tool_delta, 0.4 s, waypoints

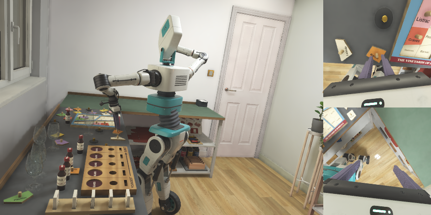R 74 192 2217, 0 100 0, 55 0 84, 128. L -253 568 1706, 21 97 11, -46 0 89, 31. Base. Camera 614, 3 22 98, 99 -13 0

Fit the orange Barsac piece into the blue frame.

R500500500 L504500517 B500500500
